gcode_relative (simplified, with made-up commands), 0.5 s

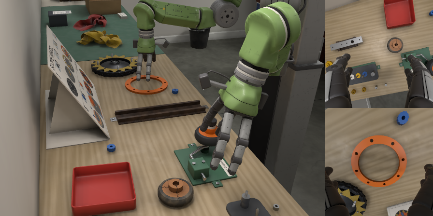R 362 -229 881, 0 0 -100, 37 93 0, 126, tips 19 -100 127, 18 101 130, -18 101 129, -18 -102 129. L 399 528 1030, 32 -1 -95, -26 -96 -8, 126, tips 18 74 147, 18 -74 147, -18 -74 147, -18 74 147. Base. Camera 677 1061 1438, -25 -84 -48, -96 28 1

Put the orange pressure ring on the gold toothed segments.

T1 G91 G1 X1.3 Y-0.2 Z-37.1 A0.4 B-0.5 C0.0 S126.1
